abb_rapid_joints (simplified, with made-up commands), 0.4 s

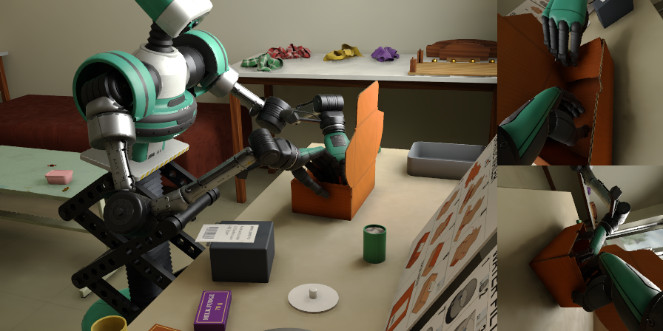R joints 37 29 -15 110 70 -70 -75, 567 -96 809, 56 22 -80, -9 97 21, 22, tips 13 27 124, 20 63 125, 4 65 125, -12 60 121, -27 62 109. L joints 56 29 -42 100 57 -75 -12, 553 41 757, 0 0 -100, -54 84 0, 23, tips 15 -28 124, 21 -66 125, 4 -65 125, -13 -66 121, -28 -68 109. Torso joints 138. Base. Camera 911 -1264 1311, -39 85 -34, 92 40 -6
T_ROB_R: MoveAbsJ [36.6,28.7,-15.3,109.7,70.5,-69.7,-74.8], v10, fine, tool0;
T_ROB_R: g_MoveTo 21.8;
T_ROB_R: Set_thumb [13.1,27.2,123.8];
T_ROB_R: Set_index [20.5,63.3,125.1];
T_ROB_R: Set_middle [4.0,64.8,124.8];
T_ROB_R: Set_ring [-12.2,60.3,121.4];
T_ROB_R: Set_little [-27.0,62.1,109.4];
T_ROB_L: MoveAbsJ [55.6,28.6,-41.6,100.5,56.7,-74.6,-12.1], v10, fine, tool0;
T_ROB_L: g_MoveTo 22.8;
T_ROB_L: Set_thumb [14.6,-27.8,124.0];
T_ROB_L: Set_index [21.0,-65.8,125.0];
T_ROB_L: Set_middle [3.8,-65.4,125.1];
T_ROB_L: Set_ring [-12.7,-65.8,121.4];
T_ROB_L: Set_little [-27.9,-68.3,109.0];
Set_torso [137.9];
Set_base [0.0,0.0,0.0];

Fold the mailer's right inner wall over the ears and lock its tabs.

T_ROB_R: MoveAbsJ [34.8,29.0,-17.0,112.2,64.6,-66.6,-74.5], v30, fine, tool0;
T_ROB_R: g_MoveTo 8.8;
T_ROB_R: Set_thumb [16.1,30.9,123.8];
T_ROB_R: Set_index [21.5,63.2,125.1];
T_ROB_R: Set_middle [4.2,65.0,124.8];
T_ROB_R: Set_ring [-12.2,60.2,121.4];
T_ROB_R: Set_little [-27.1,62.0,109.4];
T_ROB_L: MoveAbsJ [54.7,28.7,-41.8,99.9,56.6,-73.5,-12.7], v20, fine, tool0;
T_ROB_L: g_MoveTo 20.5;
T_ROB_L: Set_thumb [17.7,-30.3,123.9];
T_ROB_L: Set_index [21.0,-65.1,125.0];
T_ROB_L: Set_middle [3.8,-65.7,125.3];
T_ROB_L: Set_little [-27.9,-68.1,109.0];
Set_torso [137.1];
